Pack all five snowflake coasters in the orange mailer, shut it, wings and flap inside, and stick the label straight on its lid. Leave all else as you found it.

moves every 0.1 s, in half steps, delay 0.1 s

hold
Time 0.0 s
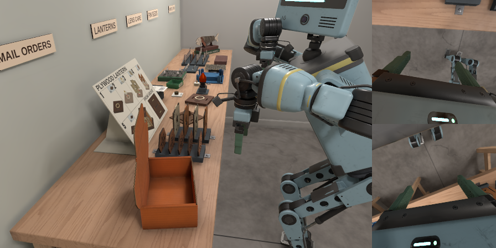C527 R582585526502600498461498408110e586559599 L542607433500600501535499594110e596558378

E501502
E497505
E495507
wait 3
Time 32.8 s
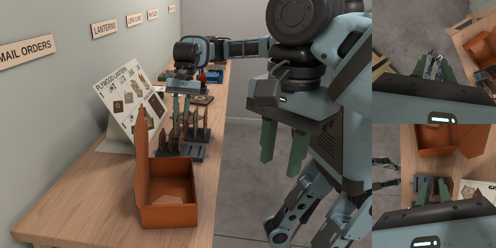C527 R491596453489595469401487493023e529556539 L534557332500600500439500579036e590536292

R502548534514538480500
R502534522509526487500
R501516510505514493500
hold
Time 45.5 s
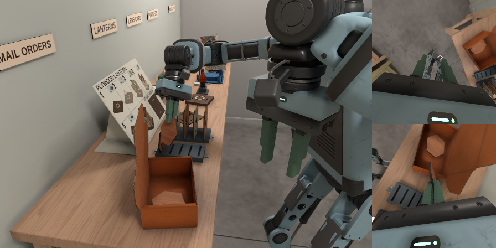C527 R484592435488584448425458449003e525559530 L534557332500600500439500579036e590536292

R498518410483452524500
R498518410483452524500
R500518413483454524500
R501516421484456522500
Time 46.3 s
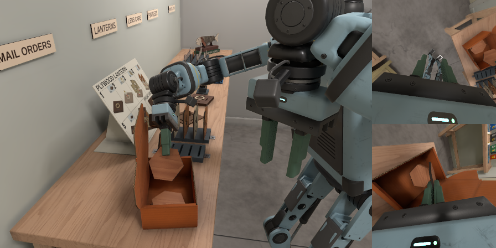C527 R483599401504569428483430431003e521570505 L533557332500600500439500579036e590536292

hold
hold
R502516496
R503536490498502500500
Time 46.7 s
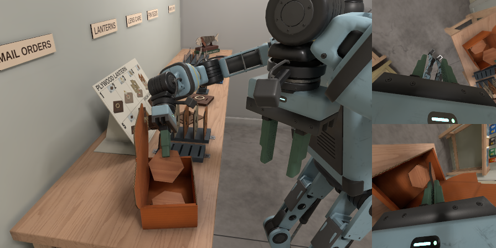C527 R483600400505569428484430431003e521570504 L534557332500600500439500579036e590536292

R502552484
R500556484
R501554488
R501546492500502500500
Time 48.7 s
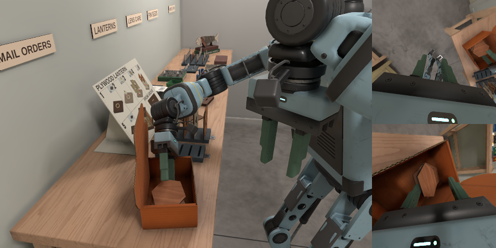C527 R484618397504569428484429431076e524579500 L534557332500600500439500579036e590536292

hold
R498500500500500500515
hold
hold
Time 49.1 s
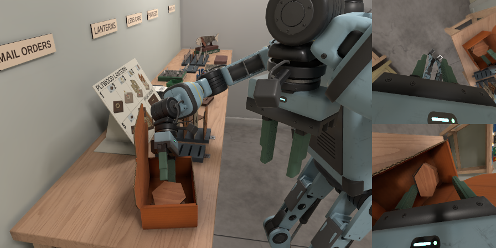C527 R484618397504569428484429431094e524579500 L534557332500600500439500579036e590536292

hold
hold
hold
R500484516
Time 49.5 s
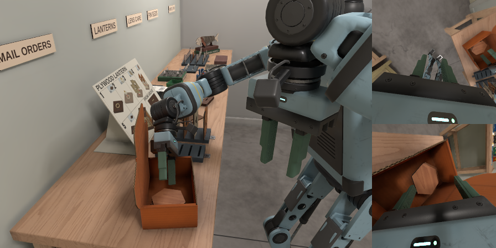C527 R484618397504569428484429431095e524579500 L534557332500600500439500579036e590536292

R499464530500500500481
R498436532e488466538
R499416530502502498470
R501408544505514491500
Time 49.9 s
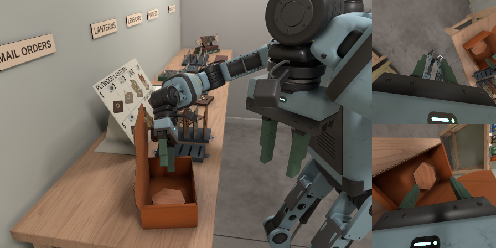C527 R483608402504569428484429431069e523575506 L534557332500600500439500579036e590537292

R501416564510530485488
R501446582516542478500
R502472592517550474493
R503486596517554472500
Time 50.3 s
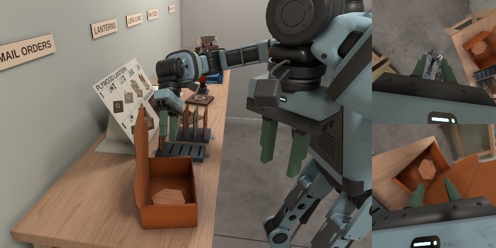C527 R484592417495575434458438433043e521564518 L534557332500600500439500579036e590537292

R503488596517554472494
R500490593519552472500
R500496591519552472494
R495504585519554472500
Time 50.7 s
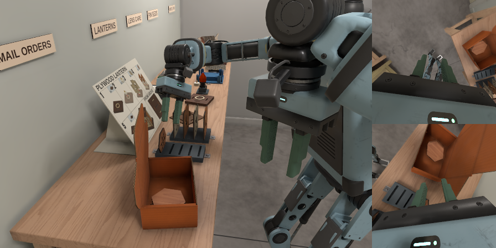C527 R484590438487584448424458451031e525558532 L534557332500600500439500579036e590537292

R491514580519554472496
R484526570519554472500
R477540561519554472497
R471552547517552474500
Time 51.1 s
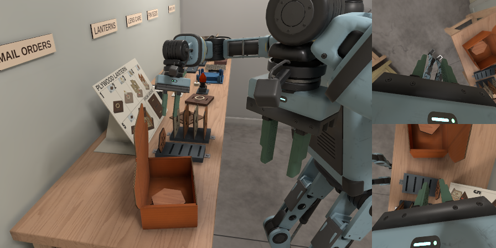C527 R482594455488593465403481483023e528554538 L534557332500600500439500579036e590537292

R468556540515548476500
R473548529514538482500
R480534520511526487500
R491518509505514493500
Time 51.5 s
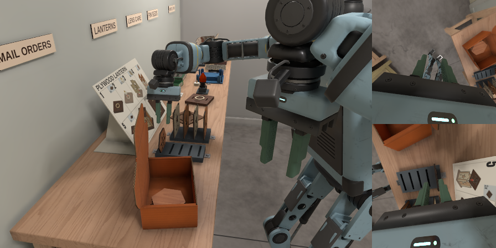C527 R476605463494597478401497515023e527556535 L533557332500600500439500579036e590537292

hold
hold
hold
hold
hold
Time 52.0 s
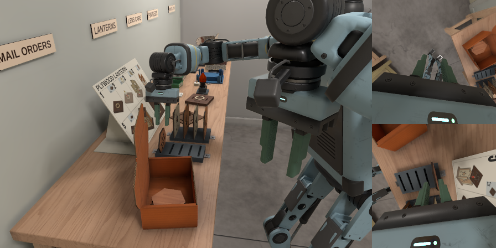C527 R475606464495598480402499518023e526557534 L534557332500600500439500579036e590537292

R498498498
hold
R500500498
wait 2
R500516500500500500497
R500532500
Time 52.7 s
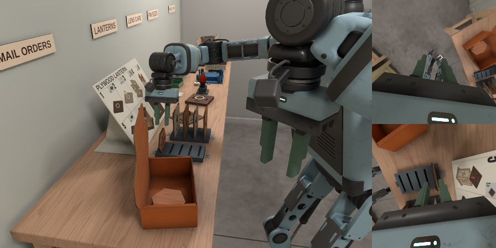C527 R475606463495598480402499518023e526557534 L534557332500600500439500579036e590537292

R500540500
R500538500500498502500
R500534500
R500528500500500500479
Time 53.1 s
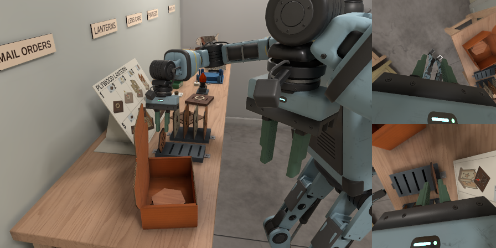C527 R475614463495598480402499518020e526560533 L534557332500600500439500579036e590537292

R500518500
hold
hold
R500504502500500500500
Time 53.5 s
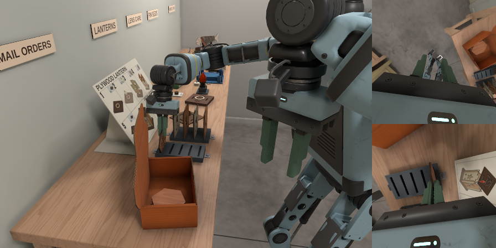C527 R475617463495598480402498518003e527561533 L534557332500600500439500579036e590536292

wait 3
R500500500
R502482500
R502458500500498500500
R508434495496490504500e499466510
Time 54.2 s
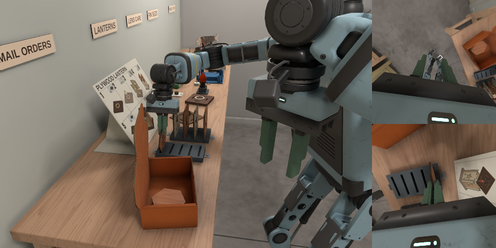C527 R475614463494598480402498518003e527561534 L533557332500600500439500579036e590537292

R515424486493480509500
R524428477490468515500
R528440467486458520500
R527452457485452524500
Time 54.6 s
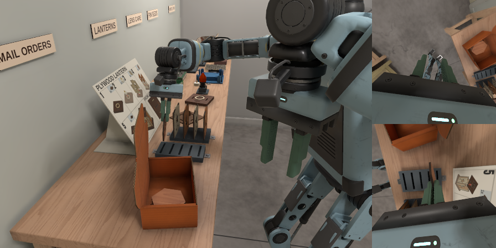C527 R479599459490596473401490499003e527555536 L534557332500600500439500579036e590536292

R523460449483450524500
R519474439483450524500
R514486430483450524500
R507498423483452524500
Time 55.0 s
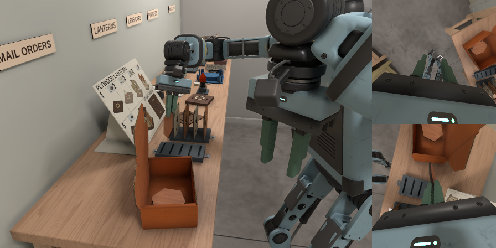C527 R483592447487589457411470465003e528555538 L534557332500600500439500579036e590536292

R503504419482452522500
R502510413483452524500
R500512407483450524500
R500516407483450524500
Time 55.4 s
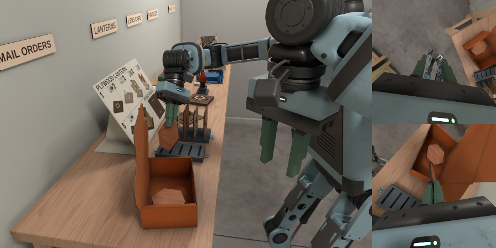C527 R484593429490581442436450442003e525560530 L534557332500600500439500579036e590536292

R500516409483452524500
R500516413483454524500e487522437
R499514420484458522500
R501512437488466517500
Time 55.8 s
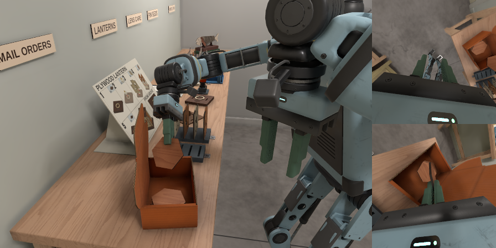C527 R484597409501572431469434431003e521566515 L534557332500600500439500579036e590536292

R501508458491476513500
R500504480
hold
hold
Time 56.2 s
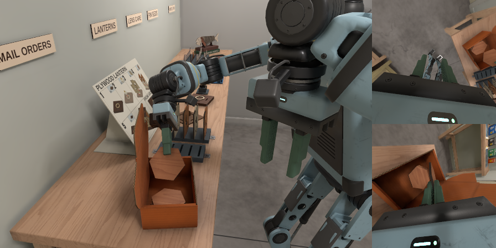C527 R484598401506569428485429431003e520569506 L534557332500600500439500579036e590536292

hold
R499526492
R498552486
R500568482500502500500
R498568484
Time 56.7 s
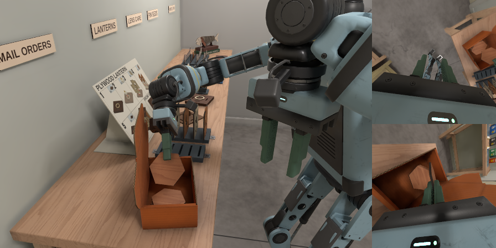C527 R484604400506569428484429431003e521571505 L534557332500600500439500579036e590536292

R499558490
R500540496500500502518
R500520500
hold
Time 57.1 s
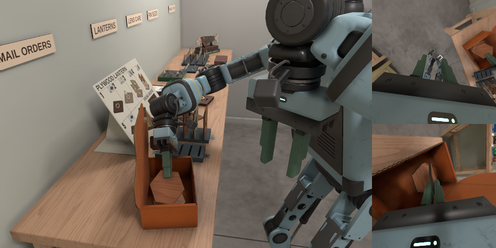C527 R484616398505569428485429431012e523577502 L534557332500600500439500579036e590536292

hold
R500500500500500498520
hold
R500500500500500500500
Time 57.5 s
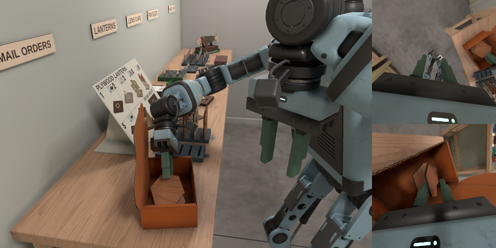C527 R484617398505569428485429431036e523577501 L534557332500600500439500579036e590536292

hold
R500500500500500500520
hold
hold
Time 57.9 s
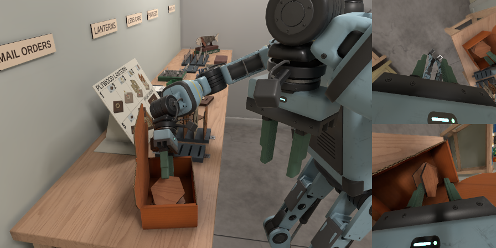C527 R484617398505569428484429431056e523577501 L534557332500600500439500579036e590536292

hold
R500498500500500500518
hold
hold
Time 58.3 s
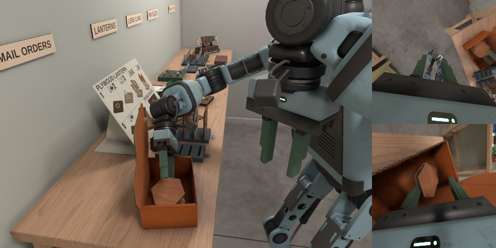C527 R484617398505569428484429431076e523577501 L534557332500600500439500579036e590536292

hold
R500500502500500500515
hold
hold
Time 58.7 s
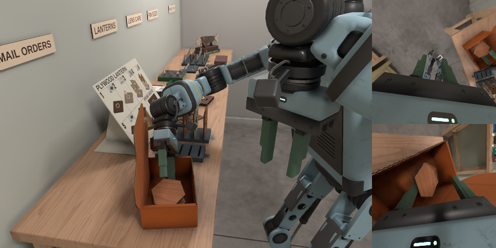C527 R484617398505569428484429431094e523577502 L534557332500600500439500579036e590536292

hold
hold
hold
R500486514
R499468528500500500485
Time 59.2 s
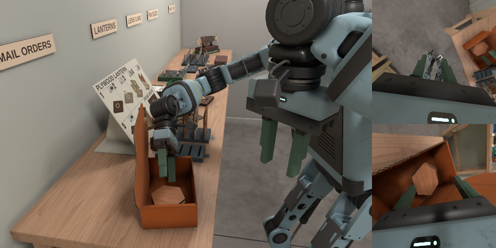C527 R484617398505569428484429431095e523577502 L534557332500600500439500579036e590536292

R497442530
R499424526502502500467
R501408530506510495500
R504404536511520491483 L496502500500498500500
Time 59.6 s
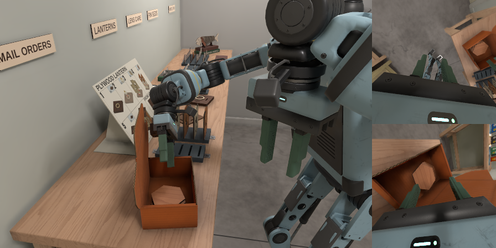C527 R483605404504569428484429431065e522572508 L534557332500600500439500579036e590536292

R507418545516534484500 L479508510502492500500e487492506
R510438553522544477493 L456516521502482500497e473482511
R508454555523548475500 L429526534504470500500e452476521
R504464552523548475495 L410534542506462499500e433484532
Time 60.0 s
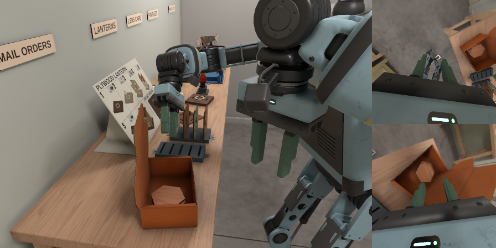C527 R485587413496577436460440431041e520559516 L529559334500600501433499575033e587535293

R493470549524548477500 L399536548506458499500e420494541
R487480544526548477496 L393540550506456499496
R476486537524548477500 L391540552506456499500
R465492532523548475497 L391540550506454499500
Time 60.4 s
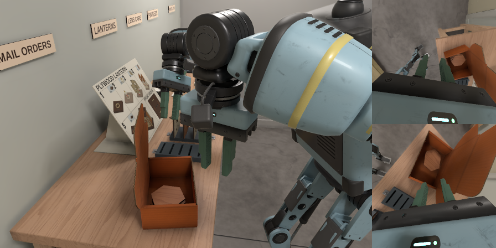C527 R484580424490588454427462443032e519549519 L508567344501600506414498551029e570533302

R455502529523548475500 L391540550506454499500
R448506524524548477500 L391538550504456500500
R446510522524546479500 L397536550504458502500
R450512520520542482496 L410532542504462502497
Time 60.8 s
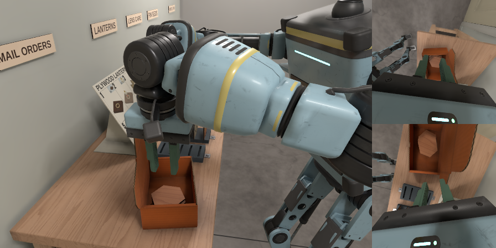C527 R475580431493596473406485469029e517543510 L484575355501599511402499520029e553535317

R461508514517532486500 L433524532504472502500
R475506509511522491500 L454516523504480502500
L477508511
R498500500502502500500
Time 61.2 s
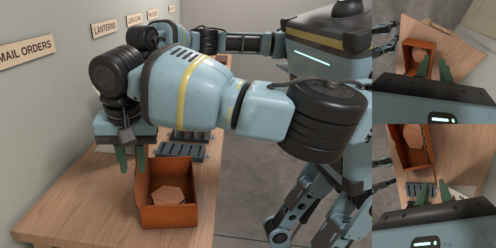C527 R466582434500599485400499493025e515540500 L469581363499599514400499497026e543537332

R500500500 L500500500
hold
hold
hold
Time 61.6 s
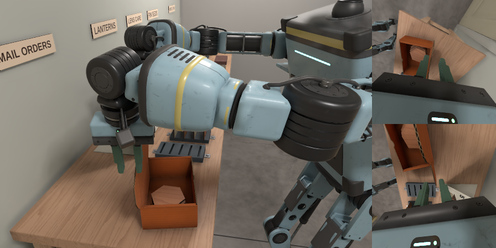C527 R466582434500599486400499494025e515540499 L469581363498599514400499496026e542537332

hold
R500516500500504500497 L504516502500498500497
R500534500 L508532503
R500544500500504498497 L508542503500498498497
R500542496498504500497 L504540504
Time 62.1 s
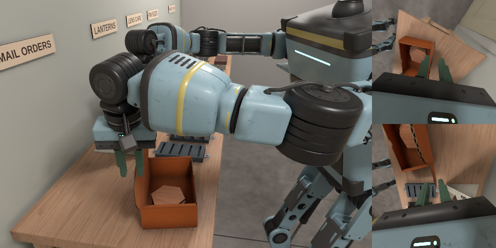C527 R466586434499599487400499496022e515542500 L469585363498599514400499496023e543539331

R500538496 L502536504500500500497
R500530496500500500497 L500528504
R500516498 L500516502500500500497
R500506498500500500497
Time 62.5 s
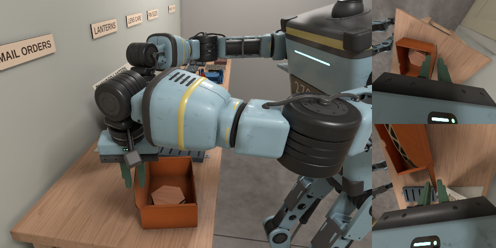C527 R466594434499599486400499497016e516546500 L470592364498599514400499495018e543543330

R500500500 L500500500500500500497
R502500500500500500497
L500500500500500500497
R500500500500500500497
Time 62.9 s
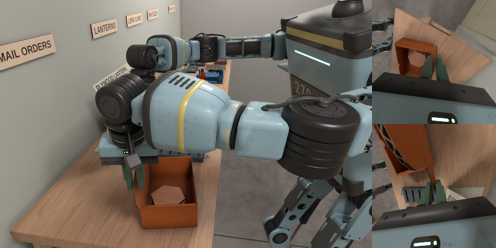C527 R466594434499599486400499497010e516546500 L470593364499599514400499495012e543543331

L500500500500500500497
R500500500500500500497
hold
hold
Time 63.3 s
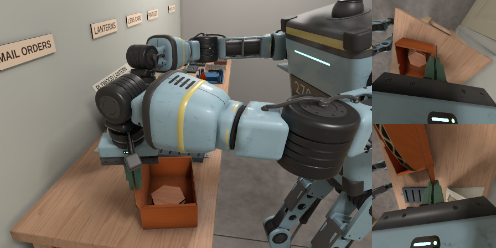C527 R466594434499599486400499497002e516546500 L470593364499599514400499495003e543543330

hold
hold
R500500500500500500507
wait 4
R504500500500510500500 L502500502500490500500
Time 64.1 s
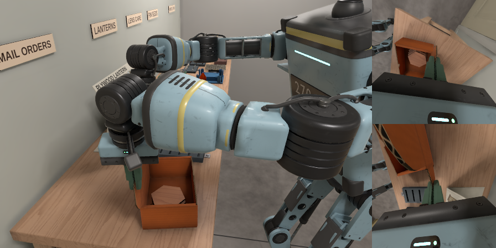C527 R466594434500599486400499497002e516546500 L470593364499599514400499495003e543543330

R508500499500522500500 L506500501500478500500
R512500499500532500500 L512500503500466500500
R514500498500540500500 L515500504500458502500e513492476
R514500496500544500500 L515500506500456502500
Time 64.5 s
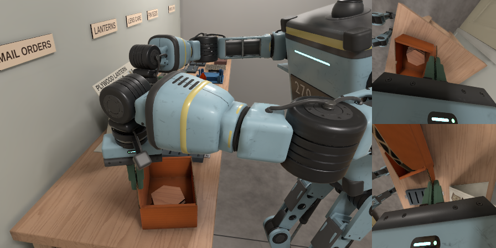C527 R467594434497599486401499512002e516546502 L471593364497599514402499480003e545543328

R514500496500546498500 L515500506500456500500
R515500494500546498500 L513500509500454500500
R513500494500546498500 L513500509500454500500
R513500492500544498500 L513500509500456500500
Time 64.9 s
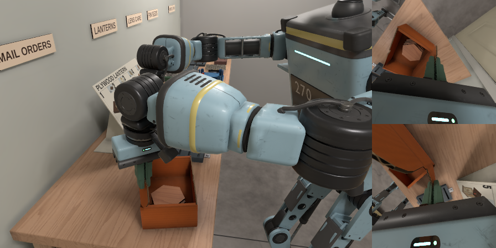C527 R470594433492599487410499544002e516547504 L474593366492599512414499449003e547542324

R513500490500544498500 L511500509500454500500
R511500491502546498500 L509500511500454502500
R511500489502546498500 L507500511500454502500
R509500489500546498500 L508500513500454502500
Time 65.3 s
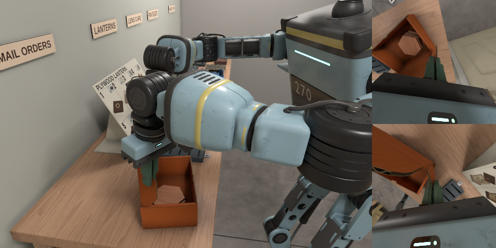C527 R473594431489599490430499571002e516546503 L477593368489599509436499423003e549542322

R509500489500546500500 L508500513500454502500
R509500487500546498500 L506500513500454502500
R507500487500544498500 L506500513500454502500
R507502487500544500500 L506502513500454504500
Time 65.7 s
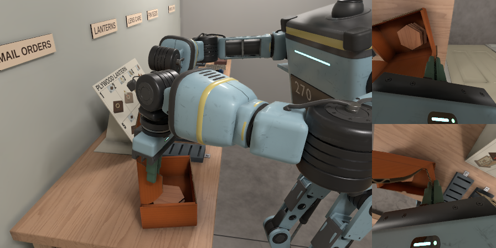C527 R475594428486599494458500591002e516546500 L479593371486599505465500406003e548542322

R509502487498544504500 L506504513501456508500
R513504490497538510500 L509506511501464512500
R515508494498528514500 L515508508500472518500
R520512498496516523500 L521512504499484526500
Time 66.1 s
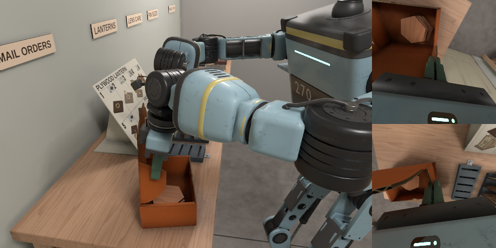C527 R477595425480598498487499599002e515546498 L480593374481598501496500400003e548542322

R522516502497508530500 L522516500498494532500e532504460
R525518503498502534500 L524520499498500534500
R525520503498502534500 L526522499498500534500
R523524504500502534500e501508510 L526526499498500534500
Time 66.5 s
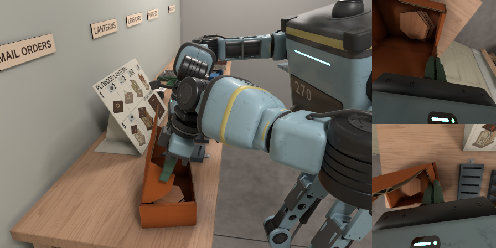C527 R481598425459591498494500600002e516548502 L484596375459591498502499400003e554544315

R521524504500502534500e500508502 L522526500498500534500
R516520502499502528500 L518522498499500530500
R512516501498500522500 L514518498498500522522
R506508501499500512500 L508512497499498512500
